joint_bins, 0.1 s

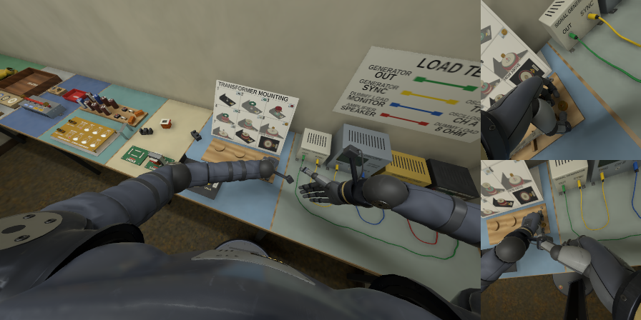R joints 53 75 -82 139 58 -51 125, 342 -150 227, -14 80 -58, 60 -40 -70, 30, tips 86 61 87, 21 106 124, 4 107 125, -13 107 121, -29 103 103. L joints 43 7 -84 71 12 -55 63, 519 -75 15, 0 0 -100, -95 32 0, 20, tips 17 -22 106, 17 -71 107, 6 -43 74, -10 -40 66, -21 -39 60. Torso joints 856. Base. Head 10 57. Camera 119 11 734, 53 9 -84, 17 -99 0

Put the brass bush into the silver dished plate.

128 128 128 128 128 128 128 80 128 128 128 128 128 128 128 128 128 128 128 128 128 128 128 127 127 128 125 127 130 128 53 128 128 128 128 128 128 128 128 128 128 128 128 128 128 128 128 128 128 128 128 128
